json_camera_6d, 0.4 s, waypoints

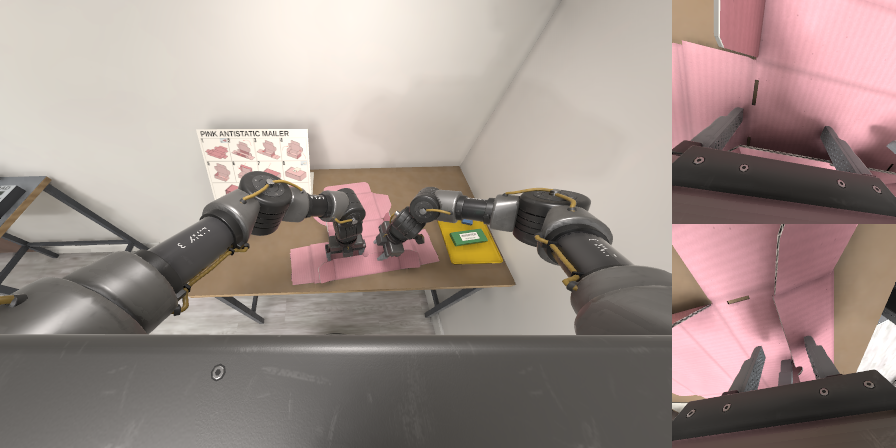R 157 94 817, -24 46 85, 13 89 -45, 55. L 33 115 837, 0 53 85, 99 -14 9, 109. Base. Head 0 57. Camera 780, 0 -54 -84
{"right": {"position": [0.157, 0.094, 0.817], "rotation": [0.962, -0.003, 0.273, 0.130, 0.885, -0.446], "gripper": 0.055}, "left": {"position": [0.033, 0.115, 0.837], "rotation": [-0.166, -0.834, 0.526, 0.986, -0.140, 0.090], "gripper": 0.109}, "base": [0.000, 0.000, 0.000], "head": [0.001, 1.001]}

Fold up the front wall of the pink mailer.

{"right": {"position": [0.159, 0.096, 0.830], "rotation": [0.962, -0.011, 0.273, 0.130, 0.897, -0.421], "gripper": 0.054}, "left": {"position": [0.032, 0.121, 0.844], "rotation": [-0.154, -0.832, 0.533, 0.988, -0.134, 0.076], "gripper": 0.109}, "base": [0.000, 0.000, -0.001], "head": [0.002, 1.001]}
